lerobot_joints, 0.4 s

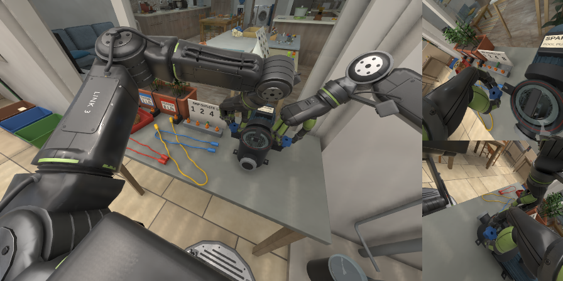R joints 95 29 -80 79 124 -85 -60, 469 -57 168, 0 -1 -100, -40 92 -1, 28, tips 15 26 124, 24 68 126, 6 69 125, -10 42 56, -22 41 51. L joints 114 21 -100 103 84 -110 131, 469 109 171, 0 0 -100, -57 -82 0, 28, tips 15 -25 124, 24 -68 125, 7 -69 125, -10 -42 56, -22 -42 51. Torso joints 311. Base. Head 24 46. Camera 97 32 481, 63 28 -72, 41 -91 0
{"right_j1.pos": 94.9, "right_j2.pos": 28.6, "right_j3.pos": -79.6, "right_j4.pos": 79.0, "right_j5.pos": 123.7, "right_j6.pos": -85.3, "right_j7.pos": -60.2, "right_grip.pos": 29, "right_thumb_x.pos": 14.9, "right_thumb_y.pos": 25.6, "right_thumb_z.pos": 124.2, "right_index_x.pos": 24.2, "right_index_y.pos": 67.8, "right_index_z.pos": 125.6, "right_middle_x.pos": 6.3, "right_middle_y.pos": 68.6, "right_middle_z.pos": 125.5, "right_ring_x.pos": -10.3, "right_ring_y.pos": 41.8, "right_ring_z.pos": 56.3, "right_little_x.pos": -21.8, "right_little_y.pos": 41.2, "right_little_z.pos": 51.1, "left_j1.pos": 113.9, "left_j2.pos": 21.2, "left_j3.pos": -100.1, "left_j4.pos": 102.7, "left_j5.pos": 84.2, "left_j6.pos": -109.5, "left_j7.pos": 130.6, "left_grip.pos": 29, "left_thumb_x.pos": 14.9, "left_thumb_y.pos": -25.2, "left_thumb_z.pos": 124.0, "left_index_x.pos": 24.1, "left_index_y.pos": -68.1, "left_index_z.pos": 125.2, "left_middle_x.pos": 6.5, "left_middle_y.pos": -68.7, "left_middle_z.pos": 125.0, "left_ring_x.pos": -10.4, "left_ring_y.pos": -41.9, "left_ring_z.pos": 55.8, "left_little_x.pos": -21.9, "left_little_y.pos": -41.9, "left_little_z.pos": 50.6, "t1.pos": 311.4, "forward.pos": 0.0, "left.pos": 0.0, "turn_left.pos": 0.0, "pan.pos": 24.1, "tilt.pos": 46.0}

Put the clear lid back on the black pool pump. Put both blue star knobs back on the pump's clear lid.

{"right_j1.pos": 97.3, "right_j2.pos": 20.2, "right_j3.pos": -78.9, "right_j4.pos": 63.6, "right_j5.pos": 125.4, "right_j6.pos": -94.7, "right_j7.pos": -70.5, "right_grip.pos": 13, "right_thumb_x.pos": 16.7, "right_thumb_y.pos": 44.9, "right_thumb_z.pos": 118.7, "right_index_x.pos": 22.7, "right_index_y.pos": 57.9, "right_index_z.pos": 123.1, "right_middle_x.pos": 5.9, "right_middle_y.pos": 58.9, "right_middle_z.pos": 122.1, "right_ring_x.pos": -10.1, "right_ring_y.pos": 43.6, "right_ring_z.pos": 55.5, "right_little_x.pos": -21.7, "right_little_y.pos": 42.0, "right_little_z.pos": 51.2, "left_j1.pos": 119.4, "left_j2.pos": 14.8, "left_j3.pos": -106.5, "left_j4.pos": 89.0, "left_j5.pos": 92.2, "left_j6.pos": -109.0, "left_j7.pos": 133.1, "left_grip.pos": 14, "left_thumb_x.pos": 16.3, "left_thumb_y.pos": -44.2, "left_thumb_z.pos": 119.0, "left_index_x.pos": 22.6, "left_index_y.pos": -57.8, "left_index_z.pos": 122.6, "left_middle_x.pos": 6.2, "left_middle_y.pos": -59.2, "left_middle_z.pos": 121.9, "left_ring_x.pos": -10.2, "left_ring_y.pos": -41.8, "left_ring_z.pos": 56.4, "left_little_x.pos": -21.5, "left_little_y.pos": -41.9, "left_little_z.pos": 50.4, "t1.pos": 311.1, "forward.pos": 0.0, "left.pos": 0.0, "turn_left.pos": 0.0, "pan.pos": 24.0, "tilt.pos": 46.0}
